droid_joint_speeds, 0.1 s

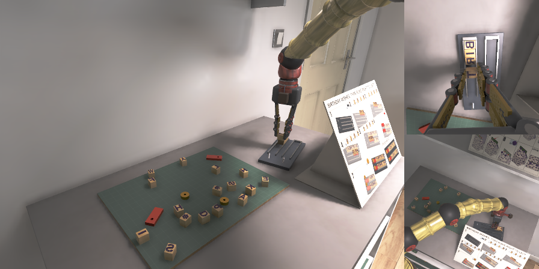R joints 41 54 16 53 0 57 -136, 623 -512 73, -1 0 -100, -100 -10 1, 23. Torso joints 244. Base. Camera 307 345 445, 59 -70 -40, -77 -64 -1

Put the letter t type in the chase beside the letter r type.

[0.00, 0.06, 0.02, -0.02, 0.00, -0.04, 0.04, 0.85, 0.000, 0.000, 0.000, 0.00]
